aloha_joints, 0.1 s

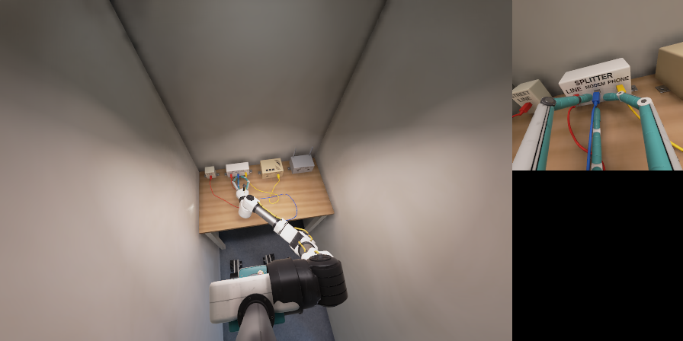R joints 19 11 -46 81 140 40 25, 683 21 43, 93 8 -35, -19 -72 -67, 25, tips 0 -18 200, 17 10 199, -18 8 199. Torso joints 537. Base. Camera 41 -14 1226, 50 -7 -86, -14 -99 0
[0.332, 0.192, -0.810, 1.416, 2.443, 0.706, 0.429, 0.15, 0.000, -0.018, 0.200, 0.017, 0.010, 0.199, -0.018, 0.008, 0.199, 0.537, 0.000, 0.000, 0.000]

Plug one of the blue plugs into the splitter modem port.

[0.366, 0.176, -0.877, 1.413, 2.440, 0.843, 0.266, 0.14, 0.000, -0.019, 0.200, 0.015, 0.009, 0.199, -0.017, 0.008, 0.199, 0.537, 0.000, 0.000, 0.000]
